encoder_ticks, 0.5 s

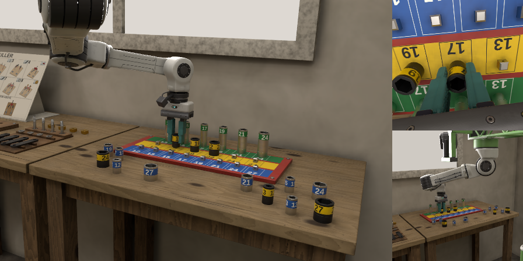R joints -50 74 97 85 -75 -82 -42, 827 36 33, -1 1 -100, -9 100 1, 25. Torso joints 481. Base. Camera -248 -522 356, 88 40 -24, 42 -91 4
1475,2893,3156,3013,1197,1114,1572,25,481,0,0,2048

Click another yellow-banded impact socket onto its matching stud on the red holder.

1476,2877,3165,3000,1209,1129,1579,0,480,0,0,2048
